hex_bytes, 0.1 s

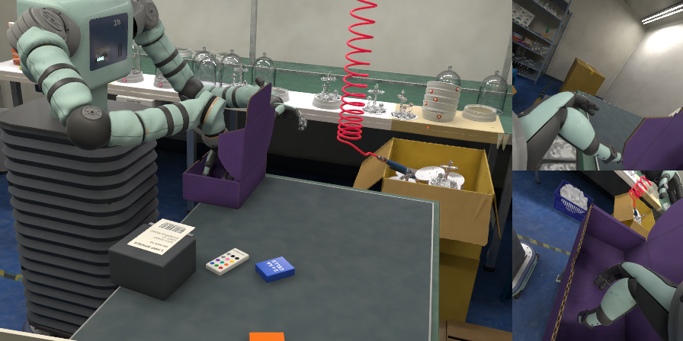R -83 563 1241, -26 94 -22, 70 34 62, 50, tips 13 8 105, 18 70 105, 3 70 105. L 99 458 1416, -18 21 -96, -98 -1 18, 72, tips 13 3 105, 18 -82 105, 3 -82 106. Base. Camera 1416, 2 39 92, 100 -4 0

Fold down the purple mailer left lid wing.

7FC7FA80680080080061380080080080080080080080080081E7C08BA7FF88680A1C5800800800800800800800800800800800800
